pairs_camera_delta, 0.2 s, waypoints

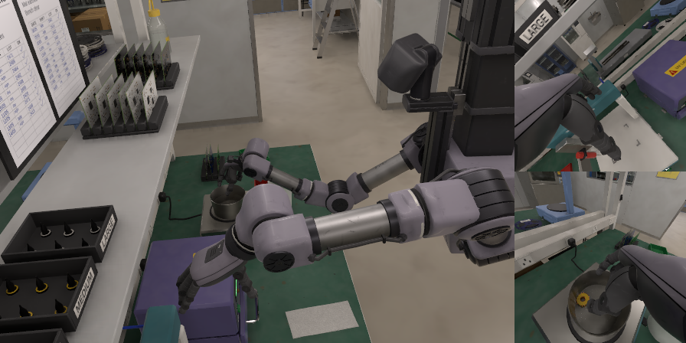R -118 61 1568, -32 89 31, -39 -42 82, 31, tips 15 16 124, 24 81 126, 5 43 74, -11 40 66, -27 38 59. L -69 224 789, 9 84 53, 99 -3 -11, 96, tips 15 12 123, 26 -105 124, 5 -106 125, -16 -106 122, -40 -102 103. Base. Camera 1083, -9 -84 -53

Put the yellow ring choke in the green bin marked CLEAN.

R: position x=-1 y=+3 z=+1 rotation rx=+0.1 ry=+0.6 rz=-0.9 grip=-3 thumb thumb_x=+0 thumb_y=+1 thumb_z=+0 index index_x=+0 index_y=-5 index_z=+0 middle middle_x=+0 middle_y=+0 middle_z=-1 ring ring_x=+0 ring_y=+0 ring_z=+0 little little_x=+0 little_y=-1 little_z=+0 | L: position x=+0 y=+0 z=+0 | base forward=+0 left=+0 turn_left=+0.0
